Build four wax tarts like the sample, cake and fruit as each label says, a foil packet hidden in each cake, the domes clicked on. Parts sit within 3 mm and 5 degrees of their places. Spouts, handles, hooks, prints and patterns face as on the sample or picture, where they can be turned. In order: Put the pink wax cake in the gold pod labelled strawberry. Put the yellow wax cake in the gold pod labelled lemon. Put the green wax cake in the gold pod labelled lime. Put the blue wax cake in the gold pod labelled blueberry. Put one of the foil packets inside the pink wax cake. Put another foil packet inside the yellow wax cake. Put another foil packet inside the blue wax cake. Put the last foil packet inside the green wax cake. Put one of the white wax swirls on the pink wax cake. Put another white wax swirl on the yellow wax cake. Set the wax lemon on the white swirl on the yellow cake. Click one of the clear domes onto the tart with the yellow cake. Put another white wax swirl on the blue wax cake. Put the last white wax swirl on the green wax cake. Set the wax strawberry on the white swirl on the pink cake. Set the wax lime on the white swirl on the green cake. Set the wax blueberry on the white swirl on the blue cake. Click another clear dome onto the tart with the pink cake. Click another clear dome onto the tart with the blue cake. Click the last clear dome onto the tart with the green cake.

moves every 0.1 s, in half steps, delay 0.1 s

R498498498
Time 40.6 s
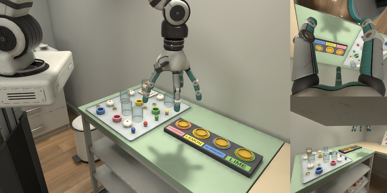C526 R521578413500600500491500600158t500410647i585472647m553573647r447573647l415472647e443450414

B500498504
B502493514
B504486529
B505479542
B506474553
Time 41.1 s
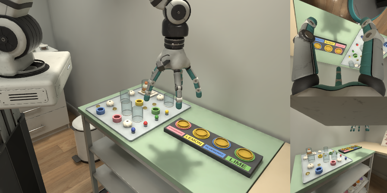C526 R523578418500600500483500599158t500410647i585472647m553573647r447573647l415472647e445450413

B508470562
B510467569
B510466572
B510466572
B510467570
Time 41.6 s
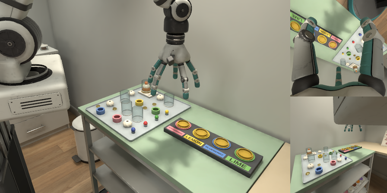C526 R525578432500600500461500592158t500410647i585472647m553573647r447573647l415472647e449450411

B509470564
B507474555
B505479544
B504485532
B502492518
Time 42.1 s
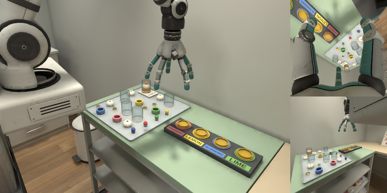C526 R524578447500600500442500581158t500410647i585472647m553573647r447573647l415472647e456450409

hold
hold
hold
hold
hold
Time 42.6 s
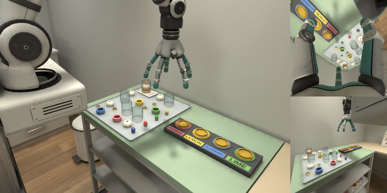C526 R524578448500600500441500581158t500410647i585472647m553573647r447573647l415472647e456450409

hold
R498506498e500508500
R498522498e500524500
R498538498e502538500
R500548498e504544502
